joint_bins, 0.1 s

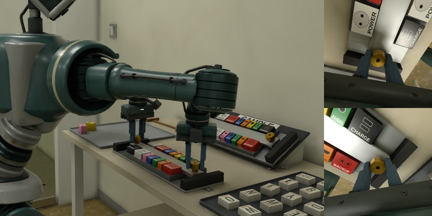R joints 94 75 -105 126 -96 81 13, 349 -309 56, 0 0 -100, 62 -79 0, 28. L joints 86 18 -94 101 -95 86 -13, 405 13 55, 0 1 -100, -99 10 0, 27. Torso joints 319. Base. Camera -486 -1017 435, 69 70 -19, 72 -70 3

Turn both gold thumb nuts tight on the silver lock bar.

125 128 131 128 128 128 170 51 129 128 127 128 129 128 86 50 128 128 128 128
